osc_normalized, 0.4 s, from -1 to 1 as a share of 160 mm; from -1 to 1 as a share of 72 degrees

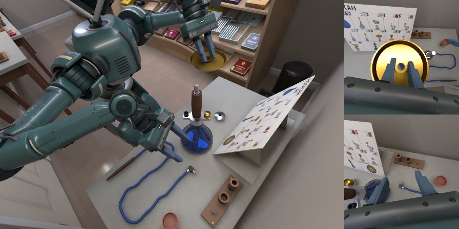R 473 -318 290, 64 3 -77, 5 -100 0, 61. L 475 -21 405, 44 -34 -83, -61 -79 0, 26. Base. Camera 575 -519 722, -31 55 -77, 93 36 -11

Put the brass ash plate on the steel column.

[0.000, 0.000, 0.000, 0.000, 0.000, 0.000, -0.10, -0.001, -0.048, 0.019, 0.007, -0.003, -0.010, 1.00, 0.000, 0.000, 0.000]
